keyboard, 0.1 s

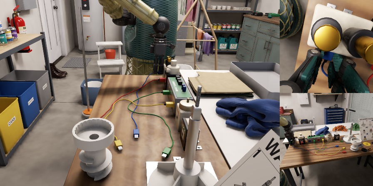R 106 387 1129, -1 100 -1, 1 -1 -100, 18. Base. Camera 1242, 1 42 91, 100 -2 0

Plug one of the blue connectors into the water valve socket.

> x18
